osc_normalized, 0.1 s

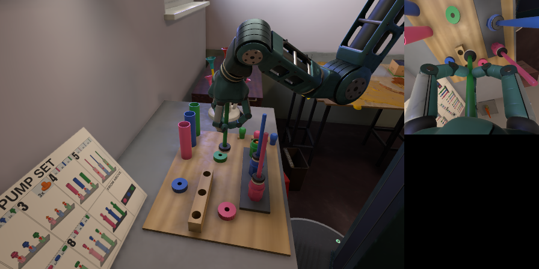R 388 227 226, 0 1 -100, -87 50 0, 6, tips 0 -15 136, 8 5 137, -9 5 136. Base. Camera 178 685 549, 44 -70 -56, -85 -52 -2

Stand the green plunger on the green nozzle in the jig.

[-0.013, -0.147, 0.012, 0.000, 0.000, 0.000, 1.00, 0.000, 0.000, 0.000, 0.000, 0.000, 0.000, 0.000, 0.000, 0.000, 0.000, 0.000, 0.000]
